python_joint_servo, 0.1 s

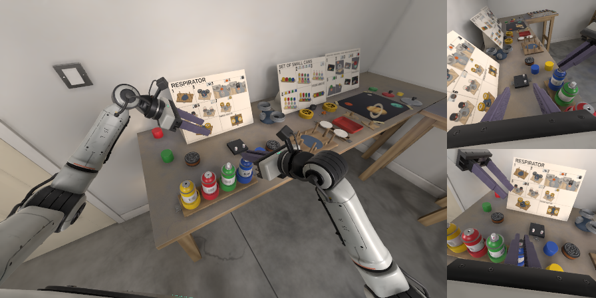R joints 21 19 -27 124 -150 75 4, 518 -40 145, 64 51 -57, 63 -78 0, 12. L joints 45 31 -22 89 -105 77 -34, 609 134 187, 39 -69 -61, -87 -50 0, 63. Torso joints 381. Base. Head 6 45. Camera 151 8 532, 71 7 -71, 10 -99 0
right.servo_j([0.365, 0.328, -0.468, 2.156, -2.624, 1.310, 0.068])
right.gripper.move(0.012)
left.servo_j([0.785, 0.536, -0.384, 1.547, -1.837, 1.350, -0.591])
left.gripper.move(0.063)
torso.move(0.381)
base.move(0.000, 0.000, 0.000)
head.move(0.102, 0.782)

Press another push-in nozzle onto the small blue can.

right.servo_j([0.364, 0.329, -0.469, 2.156, -2.624, 1.310, 0.068])
right.gripper.move(0.032)
